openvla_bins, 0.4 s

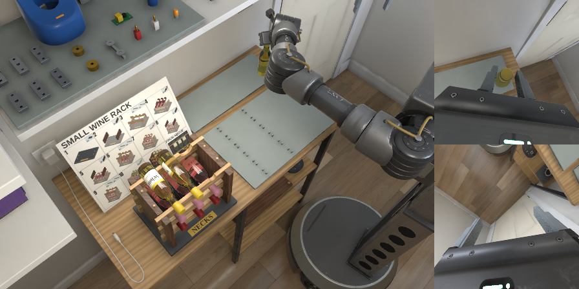R 592 -526 1438, 0 54 84, -99 13 -8, 110. L 201 -414 1481, -14 -15 98, 98 -16 11, 38. Base. Camera 1216, 0 -54 -84

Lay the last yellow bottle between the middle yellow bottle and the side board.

128 128 128 128 128 128 255 128 129 128 128 128 128 7 128 128 128
